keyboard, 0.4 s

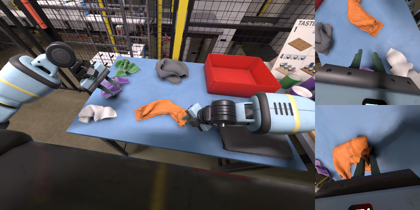R 145 478 248, -33 88 34, 61 47 -64, 16. L -200 358 343, 50 86 8, -65 44 -62, 31. Base. Head 8 54. Camera 500, 0 81 58, 100 0 0

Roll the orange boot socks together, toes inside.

R> a2 f3 w1 x9
